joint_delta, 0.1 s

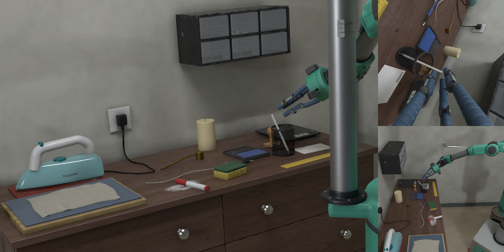R joints -15 18 82 19 71 48 -66, 893 448 162, 26 80 -54, -67 55 50, 23. Torso joints 166. Camera -1256 156 631, 93 28 -23, 27 -96 -7

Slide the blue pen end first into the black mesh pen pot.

R503498470519435561571504 T504
